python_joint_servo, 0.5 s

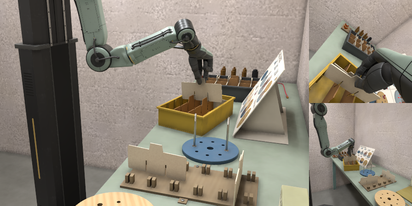R joints -20 2 113 34 -87 -57, 456 272 173, 11 8 -99, 14 99 9, 0, tips 19 48 149, 31 66 150, 8 66 150, -14 52 67. Torso joints 774. Base. Camera 912 -1110 541, -42 85 -31, 90 44 0
arm.servo_j([-0.353, 0.031, 1.971, 0.589, -1.526, -0.987])
arm.gripper.move(0.000)
arm.move_thumb(0.019, 0.048, 0.149)
arm.move_index(0.031, 0.066, 0.150)
arm.move_middle(0.008, 0.066, 0.150)
arm.move_ring(-0.014, 0.052, 0.067)
torso.move(0.774)
base.move(0.000, 0.000, 0.000)

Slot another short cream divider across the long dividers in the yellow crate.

arm.servo_j([-0.325, 0.069, 1.877, 0.631, -1.548, -0.989])
arm.move_thumb(0.020, 0.058, 0.146)
arm.move_index(0.030, 0.062, 0.149)
arm.move_middle(0.008, 0.061, 0.148)
arm.move_ring(-0.013, 0.051, 0.068)
